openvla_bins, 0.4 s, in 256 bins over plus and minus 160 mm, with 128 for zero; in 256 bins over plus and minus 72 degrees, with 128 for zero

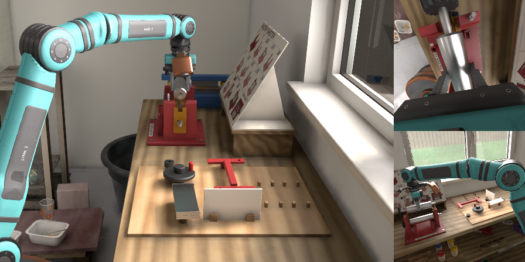R -62 -160 1846, -2 94 35, 100 1 5, 45. Base. Camera 1459, 2 -94 -35

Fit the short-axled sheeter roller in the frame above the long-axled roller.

128 138 131 128 128 128 82 128 128 128
